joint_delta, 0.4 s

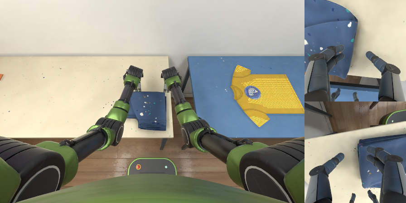R joints -14 20 69 -15 -52 -156, 647 -101 928, 0 1 -100, -100 7 0, 53, tips 0 -36 145, 12 35 146, -12 35 147. L joints -14 22 68 -15 -52 -157, 652 98 928, 0 0 -100, 100 7 0, 52, tips 0 35 146, 12 -34 147, -12 -34 147. Torso joints 788. Base. Head 0 63. Camera 97 -3 1774, 45 0 -89, 0 -100 0

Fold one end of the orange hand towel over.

R499500500499500500500t500500500i500501500m500499500 L500499501501500500501t500500500i500500500m500500500 B501533500
